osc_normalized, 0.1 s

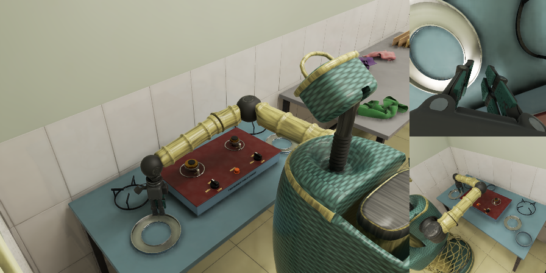R 632 291 48, 1 0 -100, 78 -62 0, 28. Base. Camera -328 695 1080, 68 -47 -56, -60 -80 -6

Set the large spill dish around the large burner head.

[0.001, 0.000, -0.021, 0.000, 0.000, 0.000, 0.50, 0.000, 0.000, 0.000]
